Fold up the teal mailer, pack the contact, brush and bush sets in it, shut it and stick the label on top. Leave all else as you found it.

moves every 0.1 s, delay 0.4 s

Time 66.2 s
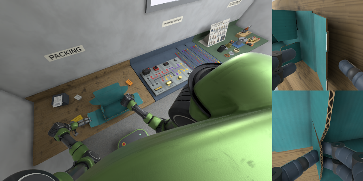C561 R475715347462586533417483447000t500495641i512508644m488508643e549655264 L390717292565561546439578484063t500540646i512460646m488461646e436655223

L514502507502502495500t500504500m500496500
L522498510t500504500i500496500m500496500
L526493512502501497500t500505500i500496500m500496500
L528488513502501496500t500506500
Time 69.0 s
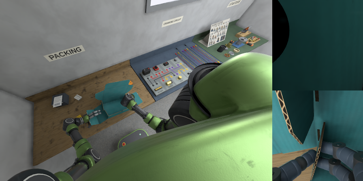C561 R476715347462586533416483448000t500492642i512510644m488503643e548655264 L421703308588508547485598511036t500528643i512475645m488475645e436655225

Lt500498500
Lt500496500
Lt500494500
Lt500493500
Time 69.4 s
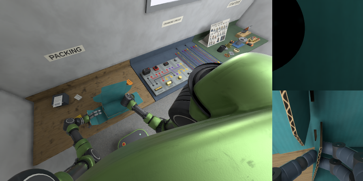C561 R476715347462586533417483447000t500493642i512510644m488504643e549655265 L421704308588509546484598511072t500549646i512460647m488459647e436655226

Lt500492500
Lt500492500
Lt500491500
Lt500491500
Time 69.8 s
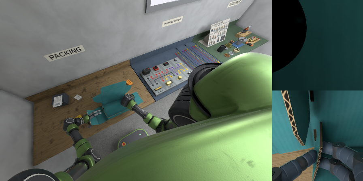C561 R476715347462586533417483447000t500493642i512510644m488504643e549655265 L421704308588509546484598511073t500549646i512459647m488459647e436655226

hold
Lt500492499
Lt500492499
hold
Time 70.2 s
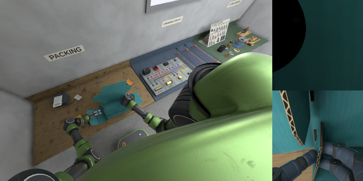C561 R476715347462586533417483447000t500493642i512510644m488504643e548655264 L421704308588509546484598511069t500545646i512459647m488459647e436655226

Ri500474484 Lt500493500
Lt500493500
L500501497500499501500
L495503490499496503500
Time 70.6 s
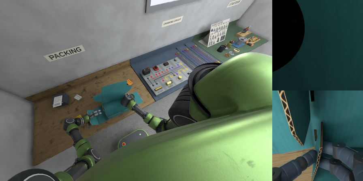C561 R476715347462586533416483448000t500493642i512510644m488504643e548655264 L421704308588509546484598511066t500542645i512459647m488459647e436655226

L489506483496494506500t500496500i500501500m500501500
L485510480491494511500t500493499i500505499m500505499
L484513481487495516500t500486498i500511499m500511499
L486517485483496520500t500476494i500519497m500519497
Ri500477485m500488495 L489520489481496522500t500478494i500517497m500518497
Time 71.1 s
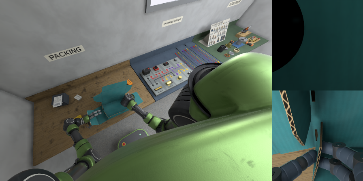C561 R476715347462586533417483448000t500493642i512509644m488505643e548655264 L420704307587510548483598510065t500541645i512459647m488459647e437655225

L492521493480497522500t500505502i500499501m500499501
L494521497481497521500t500511504i500495502m500496502
L497519499484497520500
L499515500487498518500t500500501i500500501m500500501
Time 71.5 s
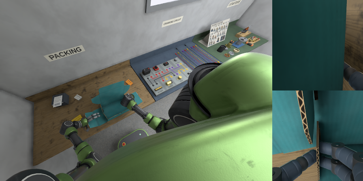C561 R475715347462586533417483447000t500493642i512508644m488507644e548655265 L415709301581529551468595497043t500528644i512469646m488468646e441655221

L500510499492499514500t500490498i500507499m500506499
L500506500495500509500t500498500i500501500m500501500
Rt500520488i500477486m500485494 Lt500490497i500509498m500509498
Lt500503501i500499501m500499501
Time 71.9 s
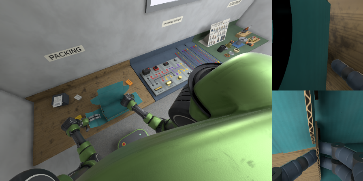C561 R475715347462586533417483447000t500494642i512508643m488508644e548655265 L412717299569557544447582476042t500530645i512471646m488471646e444655219

Lt500503501
hold
hold
hold
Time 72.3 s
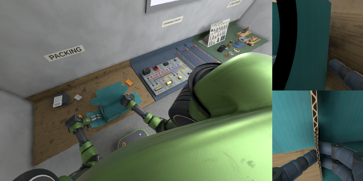C561 R475715347462586533417483447000t500494641i512508643m488508644e548655265 L412720299561569540438572470033t500525644i512474646m488475646e445656218

hold
hold
L502500499
hold
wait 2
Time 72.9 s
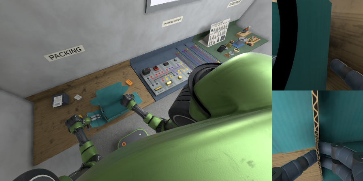C561 R475715347461586533417483447000t500494641i512507643m488508644e548655265 L412720299561569540438572470037t500527645i512474647m488474647e445656218

R500503498 L500500494499498502500t500498500i500503500m500503500
R499503497 L499500489499496502500t500496499i500504499m500504499
R498503497i500478487 L499501488498496503500t500485496i500512497m500512497
R497503497 L499502492t500496500i500505500m500505500
R497504496 L498502496498499503500t500497501i500504501m500503501
R497504496 L498503498498500503500t500500501i500500501m500500501
L498503498t500489496i500508497m500508497
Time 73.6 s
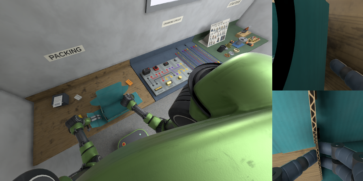C561 R475715347462586533417483447000t500494641i512508643m488508644e548655264 L412720298559570540437571469034t500526645i512475647m488475647e446656217

R499503498 L498502498t500484493i500512495m500512495
L499502498500500501500t500478489i500517493m500517493
L498502498i500514494m500513494
Rm500484492 L498502498t500484491i500517492m500514494
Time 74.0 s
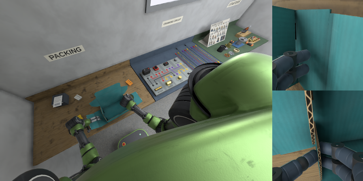C561 R474715346462586533417483447000t500494641i512508644m488508644e548655265 L411721296556572540436569466022t500520645i512481647m488481647e447656216

L497502497499500501500
L497502497t500482490i500521490m500518492
L497502497499500502500t500482491m500518492
Rt500519489i500479487m500481492
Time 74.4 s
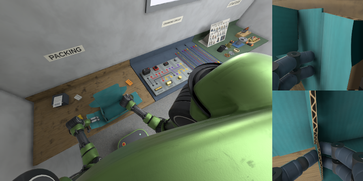C561 R473715346462586533417483447000t500495641i512508644m488509645e548655265 L410722296556573540435568466003t500508640i512487644m488489643e447656216

Li500521490m500519491
Lt500481490i500522490m500520491
hold
hold
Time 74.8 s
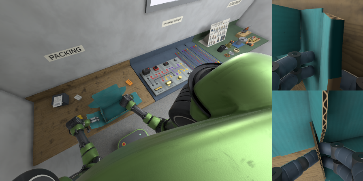C561 R473715346461586532417483446000t500495641i512507643m488510645e548655265 L410723295555573539435568465002t500507640i512488644m488490643e447656216

hold
L501497499497499503500i500523489m500521490
L502493500495499505500
Rm500480490 L505489502493499509500
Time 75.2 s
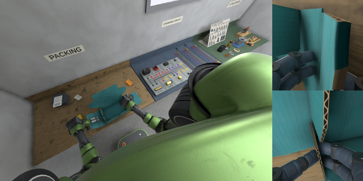C561 R473715346461586532417483446000t500495641i512507643m488510645e548655265 L409723295555574540435567465002t500507641i512488645m488490644e447656216

L507487503492499511500t500479488i500523489m500522489
L509486504492500512500
L511486506492500512500
L512486507494500510500
L513487508495499508500
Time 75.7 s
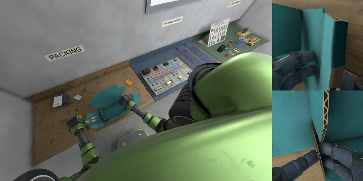C561 R473715346461586532417483446000t500495641i512507643m488510645e548655265 L410721296552577537433564462000t500508642i512489645m488491644e447656216

L514489508
L514490508
L511492506501500499500t500483491i500518491m500518491
L508494504503501497500t500488495i500513494m500513494
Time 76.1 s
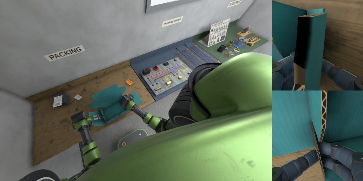C561 R473715346461586532417483446000t500495641i512507643m488510645e548655265 L413717297541586530425551457000t500507642i512491645m488492644e448655214

L505496502505501495500t500496499i500505498m500505498
L503497501505501495500t500501500i500499500m500499500
L503496501505501494500t500502500i500498500m500498500
L503496501505500494500t500500499i500500499m500500499
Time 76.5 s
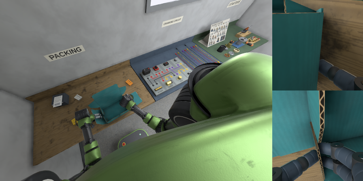C561 R473715346462586532417483447000t500495641i512507643m488509644e548655265 L417714300538588529424547455000t500506641i512492645m488492644e447655214

L504496501505500494500t500500499i500499500m500499500
L504496501505500494500t500502500i500496500m500496500
L504496501506501495500t500510502i500488501m500490501
L503496501505501495500t500514503i500486501m500489501
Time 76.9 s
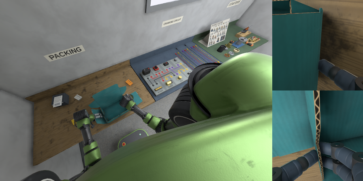C561 R473715346462586533417483447000t500495641i512507643m488509644e548655265 L418713300543584533426553459001t500509642i512491645m488491645e448655214

L502497500504500496500t500515504i500486502m500491502
Lt500512503i500495501
L501499499501500499500i500500501m500497501
hold
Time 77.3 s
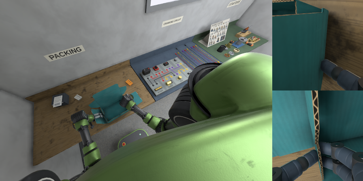C561 R473715346462586533417483447000t500495641i512507643m488509644e548655265 L419711301548579537430560462009t500514642i512487645m488488645e448655213

Lt500499500i500502500
L501500500t500497500
Lt500496500
Lt500498500i500498500m500497500
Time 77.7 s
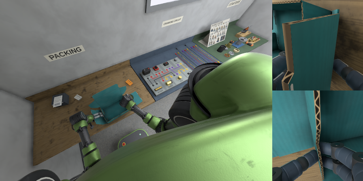C561 R473715346462586532417483447000t500495641i512507643m488509644e548655265 L419711301551576539432564464036t500530646i512476647m488479646e449655213

L503498501t500498499
Rt500518490i500480488 L505496502t500500499i500496500m500495500
L507495503t500501499i500496500m500495500
L507494503501500499500i500496500
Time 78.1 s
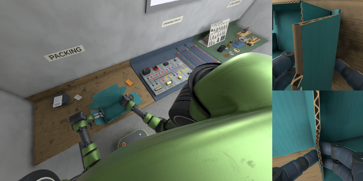C561 R473715346462586533417483447000t500495641i512507643m488509644e548655265 L419711301551576539432564464035t500530646i512478647m488479646e449655213

L507494503502500497500t500503499i500495500m500495500
L506494503504500496500t500503499i500496500
L506494502505500495500t500505500i500494500m500494500
L505494501506501494500t500504500m500496500
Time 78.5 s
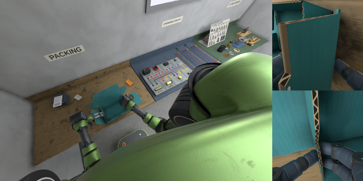C561 R473715346462586533417483447000t500495641i512507643m488509644e548655265 L420710301551576539432564464040t500531646i512475647m488474646e449655213

L505494501506501494500t500506500i500494500m500494500
L504494501506501493500
L504494501506501493500t500506500i500494500m500494500
L503494501507501493500t500504500i500495500m500495500
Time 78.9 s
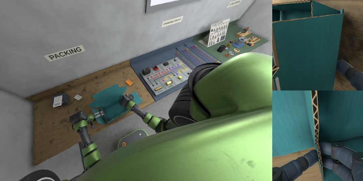C561 R473715346462586533417483447000t500495641i512507643m488509644e548655265 L422708302554573542434567466050t500536645i512470647m488469647e449655212

L503494500507501493500t500506500i500493500m500494500
L503494500507501493500m500495500
L502494499506501493500t500505500i500494500m500494500
L502494499506501493500t500504500i500495500m500495500
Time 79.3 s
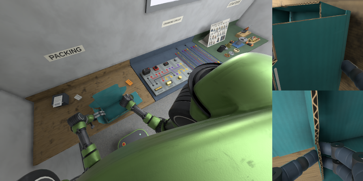C561 R473715346462586533417483447000t500495641i512507643m488509644e548655265 L423706303560566546439574472063t500544645i512464647m488464646e450655212

Rm500480490 L502494499506501493500t500504500i500494500m500494500
L502494499507501493500t500503500i500495500m500495500
L502495498507502493500t500504500i500494500m500494500
L501495498508502492500i500495500m500495500
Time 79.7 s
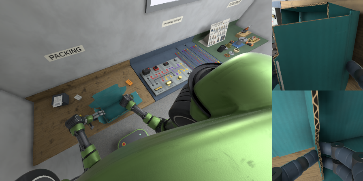C561 R473715346462586533417483447000t500495641i512507643m488509644e548655265 L424704303565558549445581478077t500551645i512457647m488458647e450655212

L500495497509503489500t500504501i500494500m500494500
L498495496511503486500t500502501
L496496495513503484500t500500501
L495497495514504482500t500497501
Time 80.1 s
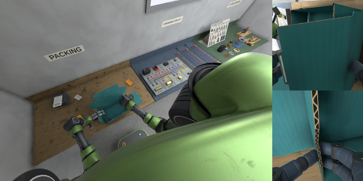C561 R473715346462586533417483447000t500495641i512507643m488509644e548655265 L424702303570549552452586484089t500557645i512451647m488452647e451655212

L495499496513504481500t500496501
L496500497512504481500t500500501i500501500m500502500
L499501499510503485500t500493501i500504500m500505500
L501502501507502489500t500482501i500513500m500514500
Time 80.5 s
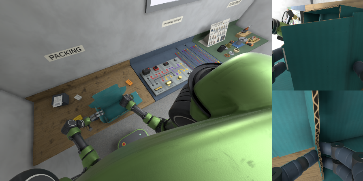C561 R473715346462586533417483447000t500495641i512507643m488509644e548655265 L424700302577533554464593496099t500562645i512446647m488446647e450655214

L503504502504501495500t500471500i500520500m500520500
L504505502501500499500t500465495i500526497m500526497
L504505501t500502499i500497500m500496500
L503506501499499502500t500506499i500497500m500496500
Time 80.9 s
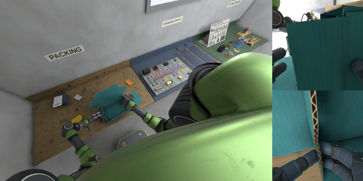C561 R473715346462586533417483447000t500495641i512507643m488509644e548655265 L422699301584508554484598510096t500560646i512447647m488447647e445656218

L502506501499500502500t500519501i500488501m500487501
L502506501498500503500t500507500i500499500m500499500
L502506501498500503500t500506500i500499500m500499500
L503505501498499503500t500502500
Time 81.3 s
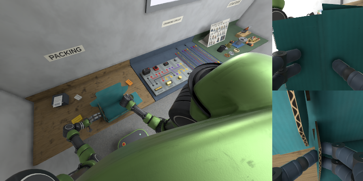C561 R474715346462586532417483447000t500494641i512508644m488507644e548655265 L423701301584503553488598513045t500530644i512468646m488469646e443655219

L503504501t500501500
Lt500499500
Lt500498500
Lt500497500
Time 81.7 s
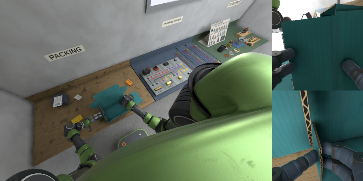C561 R474715346462587533417483447000t500495641i512508644m488508644e548655265 L423703302584507553485598511070t500546645i512459647m488459647e444655219

Lt500497500
Lt500497500
L502499501499500502500t500497500
L506499502495498508500
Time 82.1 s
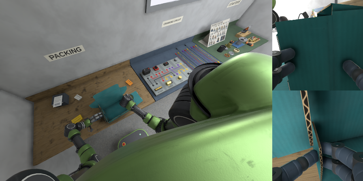C561 R473715346462586533417483447000t500495641i512508644m488508644e548655265 L423704302584509554483598510071t500546645i512459647m488459647e444656219

L509499504491497515500i500501500
L512499505488496519500t500498501
L513499506487495520500
L513500506487495521500
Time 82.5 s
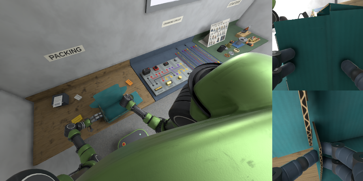C561 R473715346462586533417483447000t500495641i512508644m488508644e548655265 L423704302584509554483598509068t500544645i512459647m488459647e444656219

L512501506487495520500
L510501505488496519500t500499500
L508502505489496518500m500501500
L508502505489496517500
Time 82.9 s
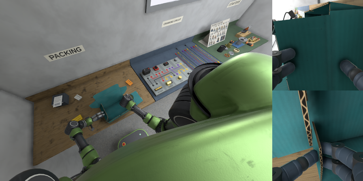C561 R473715346462586533417483447000t500495641i512508644m488508644e548655265 L426705303578531555465594497066t500542646i512459647m488459647e449655214

L507503505489496517500i500501500
L507503504488496518500i500502500m500501500
L507504504488496518500t500498500
L507505504488496519500t500494499i500505500m500505500
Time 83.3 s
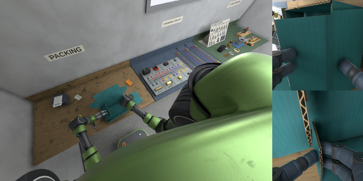C561 R473715346462586533417483447000t500495641i512508644m488508644e548655265 L429706305565554553446582482065t500541646i512459647m488459647e452655209

L506505505488496519500
L505506505487496520500t500494499i500505500m500505500
L505507504487496519500t500494499i500505499m500504499
L504509504489496516500t500494499i500505499m500504499
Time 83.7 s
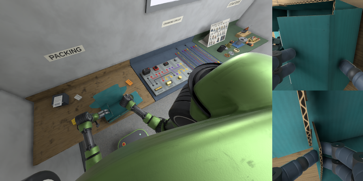C561 R473715346462586533417483447000t500495641i512508644m488508644e548655265 L430707306550573547432567470064t500541646i512460647m488460647e451655207

L503512502492497512500t500494500i500505500
Rt500518491m500480489 L501514501m500502500
L501516500497499504500
L501515500496499505500
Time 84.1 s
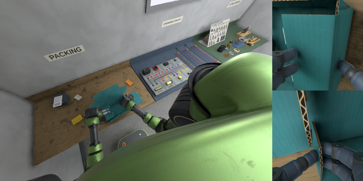C561 R473715346462586533417483447000t500495641i512508644m488508644e548655265 L431709308531587538421546459056t500537645i512463646m488465647e448655210

L500514500495499508500
L500512500493499509500t500494499i500504500m500503500
L500511499493498509500
L499510499493498509500i500504499m500504500
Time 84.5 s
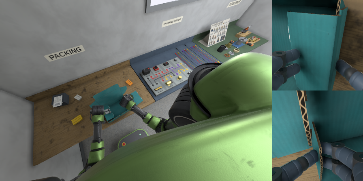C561 R473715346462586533417483447000t500494641i512508644m488508644e548655265 L431713308520593532418534454050t500534645i512467646m488468646e446655213

L499510498494498509500t500495500i500505500m500503500
L499510499494499508500t500495500i500505500m500504500
L499509498495499507500i500505500
L498510497t500496500m500503500
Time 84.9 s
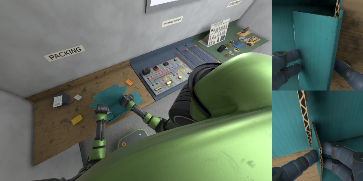C561 R473715346462586533417483447000t500494641i512508644m488508644e548655265 L431717308510596527416523451045t500531645i512469646m488470646e446656216

L497510497497499503500i500505500
L496510496498499501500
L495509496
L495510495i500506500
